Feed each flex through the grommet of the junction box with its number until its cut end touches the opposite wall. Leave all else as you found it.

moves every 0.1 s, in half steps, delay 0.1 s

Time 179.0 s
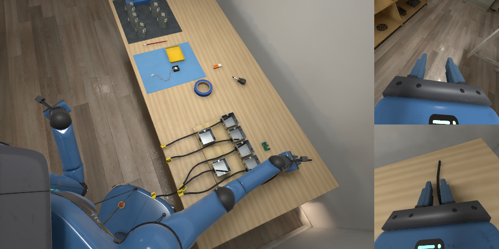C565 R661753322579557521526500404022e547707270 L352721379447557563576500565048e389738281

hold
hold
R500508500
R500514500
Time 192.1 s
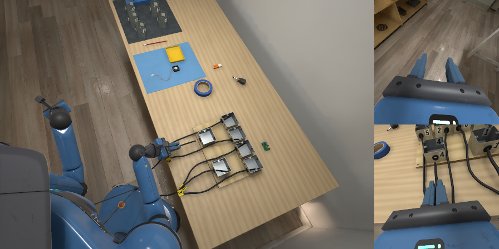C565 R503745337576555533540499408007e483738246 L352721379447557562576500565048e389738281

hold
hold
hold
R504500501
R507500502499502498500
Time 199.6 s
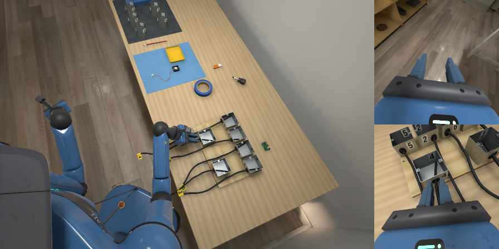C565 R528748348578562504508496400018e485732268 L353721380447557563576500565048e389738281

R501500502
R502498501
R504494501
R505488503
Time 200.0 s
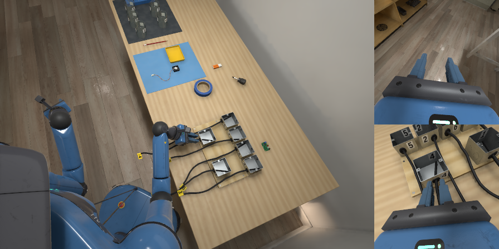C565 R528748348578562504508496400018e486732268 L352721380447557562576500565048e389738281

R501476504
R493466506
R488468508
R488474508
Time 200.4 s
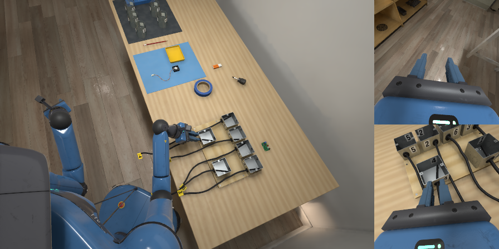C565 R527742349578562504508496400018e485731271 L352721379447557562576500565048e389738281

R493484504
hold
hold
hold
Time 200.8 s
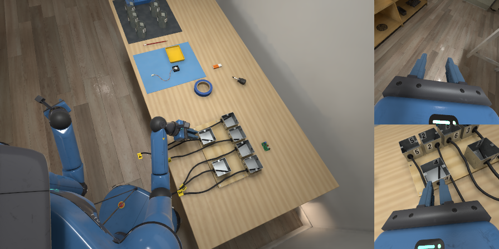C565 R526740350578562504508496400018e485730272 L352721379447557562576500565048e389738281

R507496504500498500505
R517490510500492500506
R531484521501486502500
R542482532501480502500
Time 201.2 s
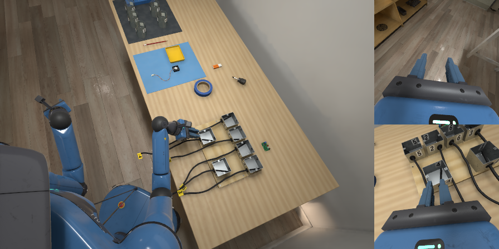C565 R530738352577563509514496401024e486730273 L352721379447557562576500565048e389738281

R555484543502474501500
R566490550502470501500
R569496554503468503500
R569504556503468503500
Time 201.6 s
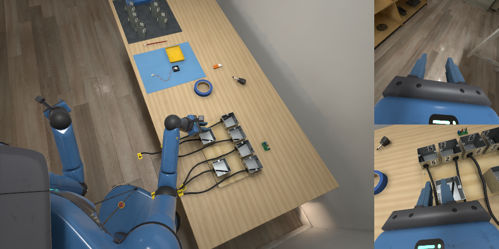C565 R543736363573564526535498406024e492729275 L352721379447557563576500565048e389738281

R566510550502470501500
R557516540502476501500
R543524530502484501500
R530526519502490499500
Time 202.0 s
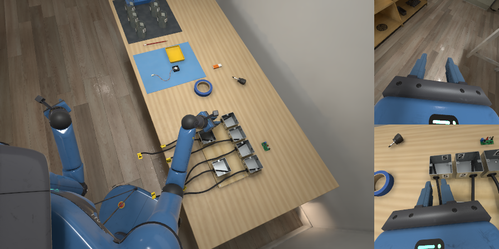C565 R556739372566564539551500414024e498728276 L352721379447557563576500565048e389738281

R517520510
R507514504
R502508501
hold
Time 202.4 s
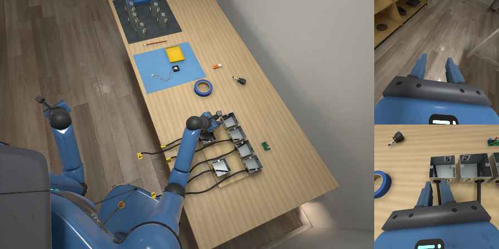C565 R559743374566564540552500415024e499728276 L352721379447557562576500565048e389738281

R500500500
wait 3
R500504500
R500512500
R500520500
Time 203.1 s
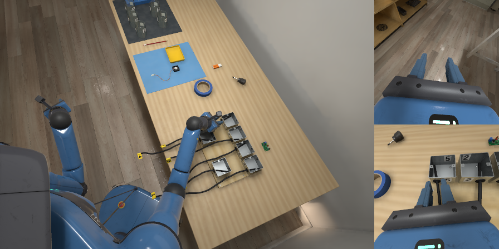C565 R559744374566564540552500415024e499728276 L352721379447557562576500565048e389738281

R499524498
R499522498
R500516500
R500508500
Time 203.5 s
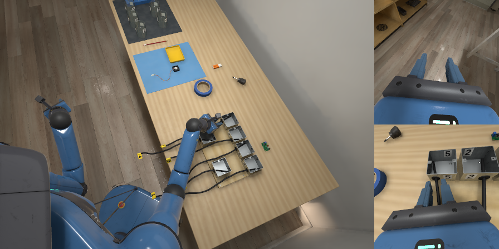C565 R559749374566564540552500415024e499728275 L352721379447557562576500565048e389738281

hold
hold
R500498500500500500476
hold
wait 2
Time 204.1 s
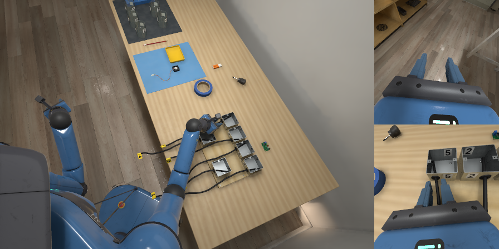C565 R559749374566564540552500415021e499728275 L352721379447557562576500565048e389738281

hold
hold
hold
hold
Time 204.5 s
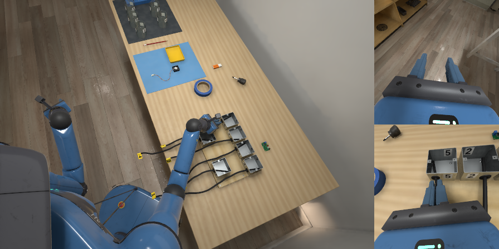C565 R559749374566564540552500415007e499728275 L352721379447557562576500565048e389738281

R500500500500500500509
R502500501
R505500503
R505500503500500500509
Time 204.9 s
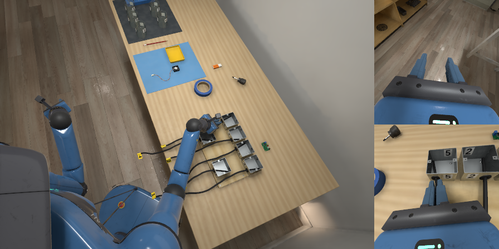C565 R559749374565564540552500415007e499728275 L352721379447557563576500565048e389738281

hold
hold
R505502503
R505502503500500500526
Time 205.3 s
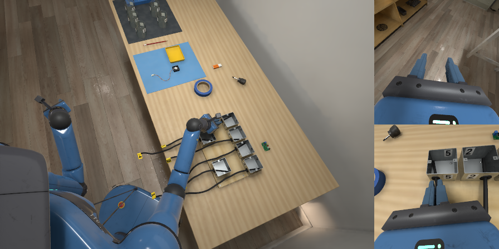C565 R559749374565564540552500415008e499728276 L352721379447557563576500565048e389738281

R504500501
hold
hold
hold
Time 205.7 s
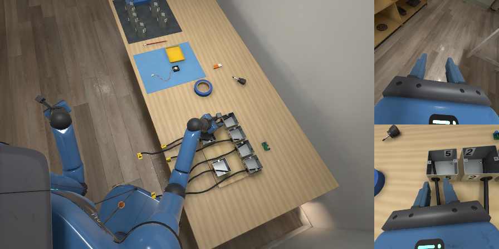C565 R560749374565564540552500415034e499728276 L352721380447557562576500565048e389738281

hold
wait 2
R500498500
R500492500
R499484498
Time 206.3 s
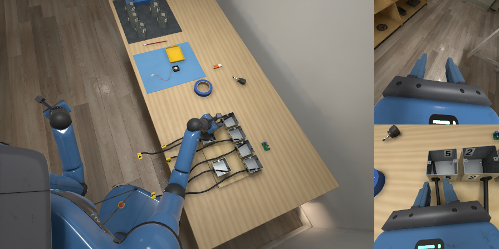C565 R560749374565564540552500415034e499728276 L352721379447557562576500565048e389738281

R499472490
R500464479
R501468475
R502478477
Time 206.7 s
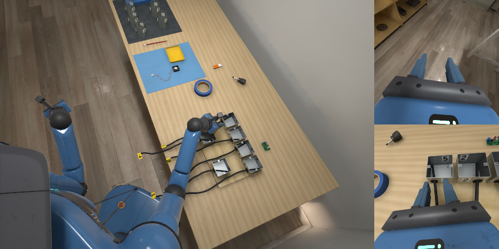C565 R559742371565564540552500415034e499729274 L352721380447557562576500565048e389738281

R503488487
hold
hold
hold
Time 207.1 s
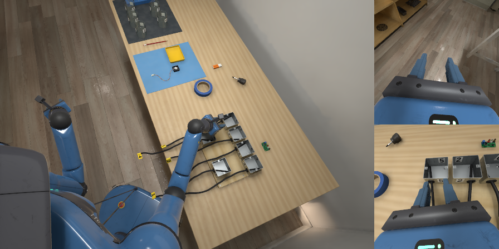C565 R560741369565564540552500415034e499729273 L352721380447557562576500565048e389738281

hold
R498490499500500500504
R498482499500500500520
R492472494
R482464488502500499536
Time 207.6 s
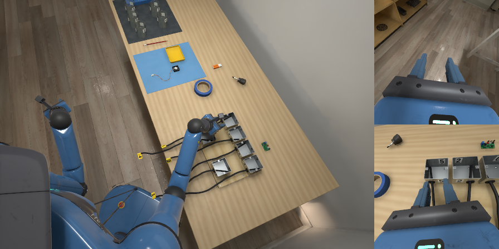C565 R559738369565564540552500415034e499729274 L352721379447557562576500565048e389738281

R471454479
R461448471501500498538
R451450464
R443454458501500498517
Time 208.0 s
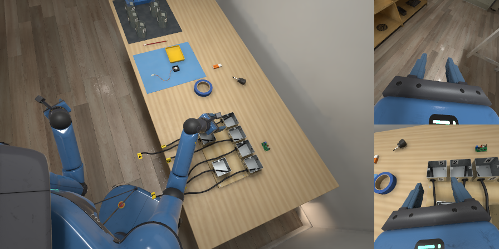C565 R552728364566563541552501415084e496730271 L352721379447557562576500565048e389738281

R440456456501500496500
R443460460
R453466465501502498500
R463472471
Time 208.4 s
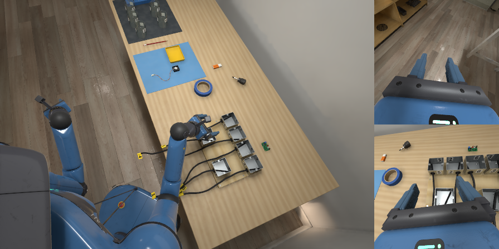C565 R539718354567561542553500415094e491732267 L352721379447557562576500565048e389738281

R474480480
R484488488500500500500
R493496496
hold
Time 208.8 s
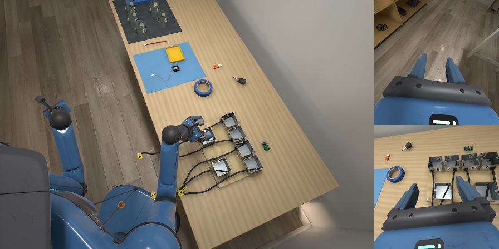C565 R534714351568560542552501415094e490733267 L352721379447557562576500565048e389738281

R500500500
hold
hold
hold
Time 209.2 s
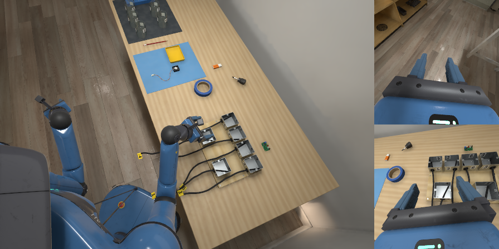C565 R534714351568560542552500415094e490733267 L352721379447557562576500565048e389738281

hold
hold
hold
hold
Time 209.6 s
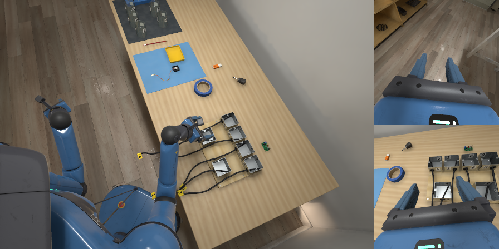C565 R534714351568560542552500415094e490733267 L352721379447557562576500565048e389738281

done
